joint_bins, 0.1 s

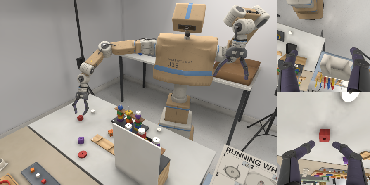R joints 91 72 -124 64 -35 13 4, 430 -639 856, 40 -2 -91, 5 100 0, 43, tips 0 -30 146, 0 30 146. L joints 155 16 -131 85 -85 59 49, 376 249 1238, 3 0 -100, -1 100 0, 126, tips 0 75 146, 0 -74 147. Torso joints 528. Base. Camera 1353 47 1630, -84 -24 -49, -28 96 1

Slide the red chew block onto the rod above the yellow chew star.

128 128 128 128 128 128 128 88 128 128 128 128 128 128 128 128 128 128 128 128 128 255 128 128 128 128 128 128 128 128 128 128
